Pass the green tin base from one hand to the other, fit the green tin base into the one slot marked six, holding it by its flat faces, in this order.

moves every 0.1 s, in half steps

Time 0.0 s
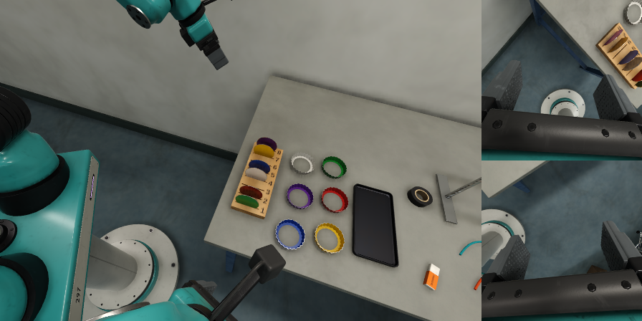C556 R504592246538592512577476440094 L491590397549587509529494405094

R500500500500500500460
R502502509502504499460 L500500500497494500500
R502508521503510497460 L500500500492484499500
R505514540506518498460 L500500500485472497500
R506520557507526496460 L500500500478460495500
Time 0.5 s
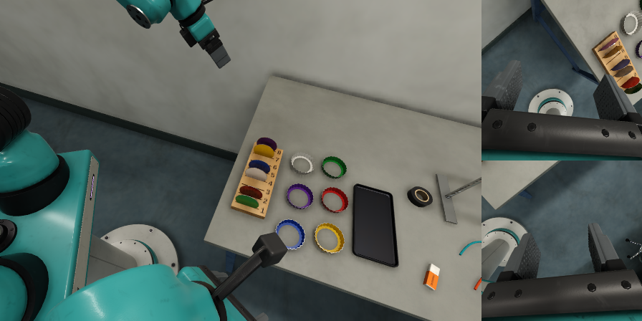C556 R505594253541591511569477432059 L491590397549587509544485411094

R509522566509530495460 L500500500475454495500
R508524569509532495464 L500500500472452495500
R507524570509534495500 L500500500472452495500
R508526572510536494500 L500500500472452495500
R509528573510536494500 L500500500473452496500
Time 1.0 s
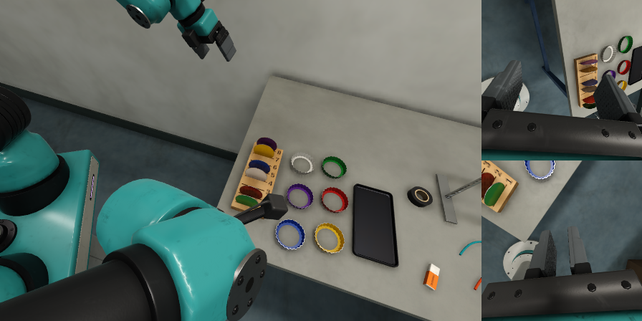C556 R508601272548588505544481412019 L491590397549587509576463446094

R508530574510536494500 L500502500473450496500
R508530574509536492500 L500502500472450495500
R509530573509536492500 L500500500472452495500
R508534572510536494500 L500500500472452495500
R508536572510536494500 L500500500472450495500
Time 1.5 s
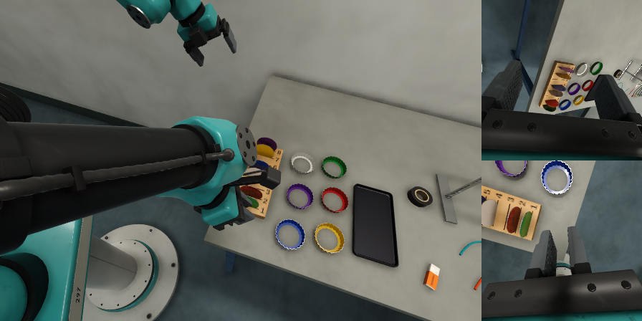C556 R510610292553584495511488401019 L491590397549587509587451498094

R507536570510536494500 L500500500473450496500
R506540569510536494500 L500500500473452496500
R506546563510536494500 L500500500472452495500
R505550556510534494500 L500500500472452495500
R505548543509530495500 L500500500476458497500
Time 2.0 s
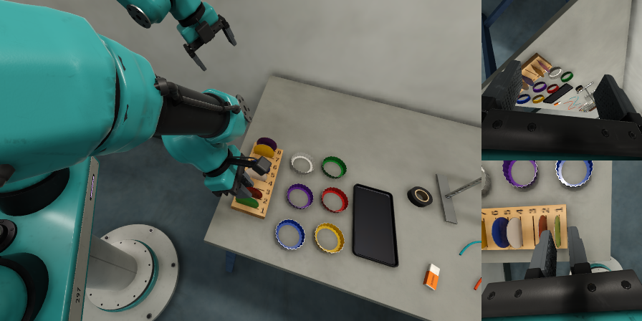C556 R511622309555582485477497403019 L491590397549587509574453549094

R502538527506522495500 L500500500485470497500
R500524513503512497500 L500500500490482498500
hold
hold
hold
hold
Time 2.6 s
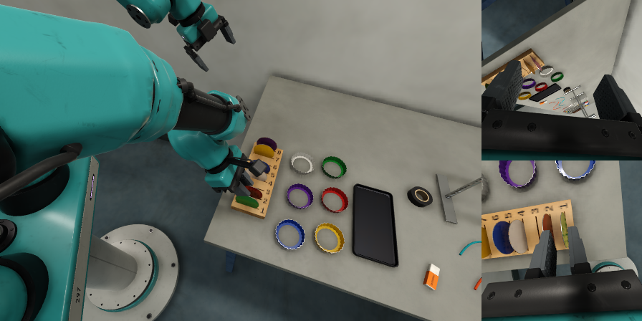C556 R512626312555582482469500405019 L491590397549587509567456560094

R501508502
R503516500498502501500
R503528497497502500500
R502536496496500501500
R499542498
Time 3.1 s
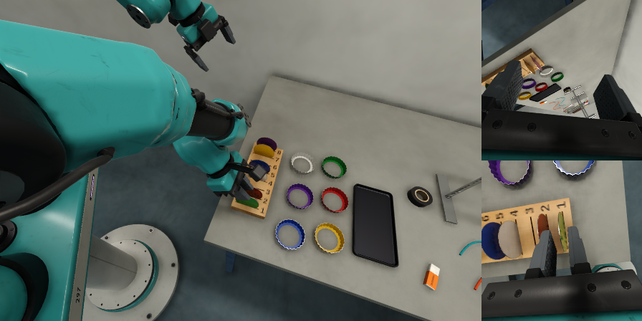C556 R512633311554582480469497405019 L491590397549587509567456559094

R500540500
R500538500
R502532499
R500524500
R500516500
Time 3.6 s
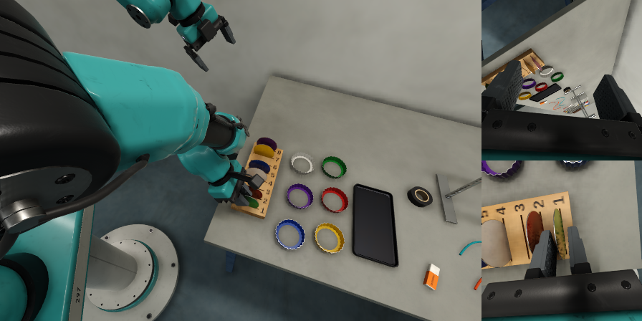C556 R512641311554582480469497405019 L491590397549587509567456559094

hold
hold
hold
R500500500500500500481
hold
hold
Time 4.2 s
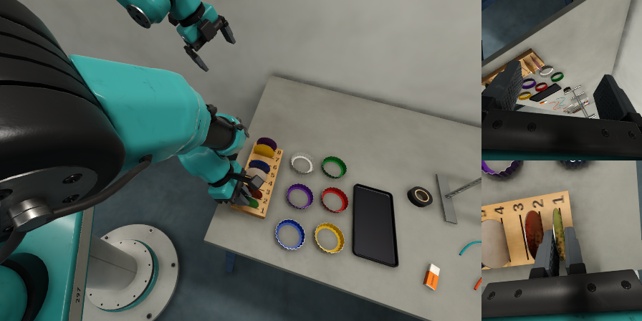C556 R512642311554582480469497405012 L491590397549587509567456559094

hold
hold
hold
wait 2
R500492500 L502502493496496498460
R498480501 L502504487492492496460
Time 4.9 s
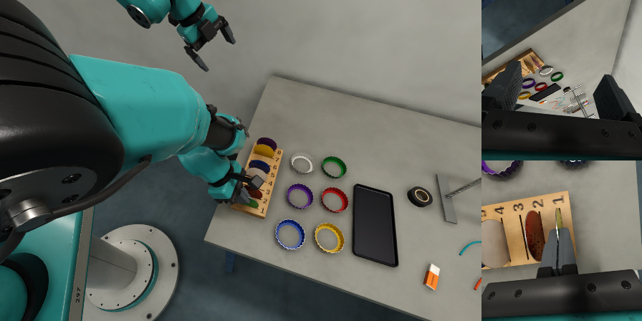C556 R512642311554582480469497405000 L491590396549587508566456561090

R498464501 L504504481485488494460
R501448502 L508506475479484491461
R501436502499498498500 L511506473475480489500
R501436502499494496500 L509508474475480492500
R503450503498486491500 L508508472474482493500
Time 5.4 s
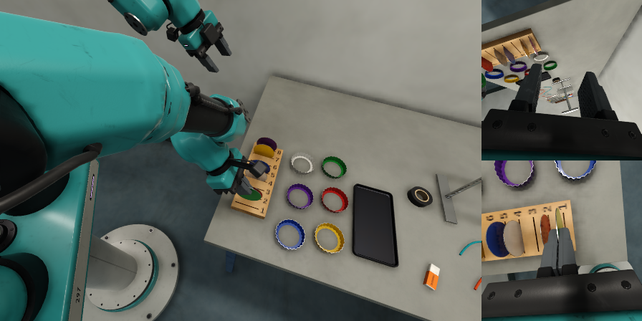C556 R512628312556581481471497404000 L493592390555584500553465578045

R504464505498478488500 L508506472474482493500
R504472505497472484500 L508506472474482493500
R504476505497468481500 L507506471472482495500
R505480506497468481500 L508508472473482496500
R507480505497470481500 L508508472473482496500
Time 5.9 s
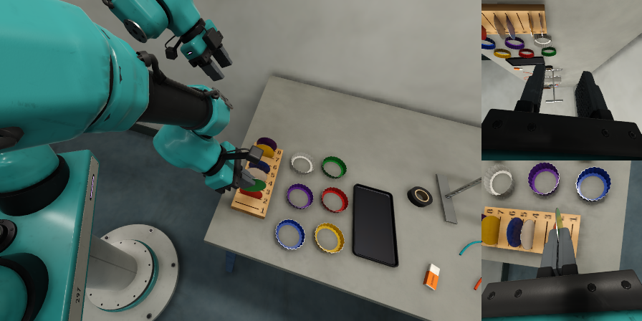C556 R513620313569572494494498400000 L495594383560580490538483591042

R504486505498476486500 L506506479479486497500
R501490504499482490500 L506504485486490499500
R503492503499486493500 L505504490489492499500
R503492503499488493500 L504504492489492499500
R501492502498486491500 L501504489487494500500
